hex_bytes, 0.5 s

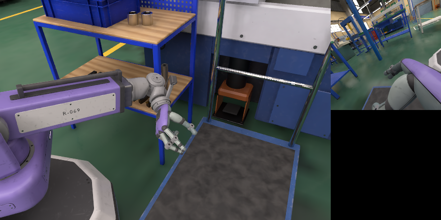R 52 523 516, 77 46 -45, -50 0 -87, 70, tips 15 5 122, 24 90 123, 6 90 123, -9 31 78, -18 32 70. Camera 1004, -2 62 79, 100 3 0

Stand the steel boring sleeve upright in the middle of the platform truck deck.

4C161155A94A9006DC406800800800800800800800800800800800800800800800
